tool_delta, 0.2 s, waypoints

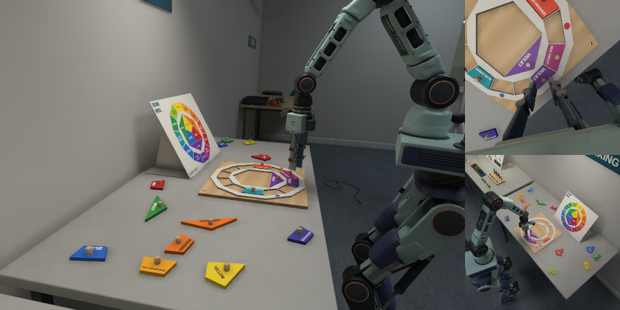R 245 333 1025, 0 100 0, 66 -1 75, 32. Base. Camera 427, 1 29 96, 100 -4 0

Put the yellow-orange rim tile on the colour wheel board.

R500500500 B505510505
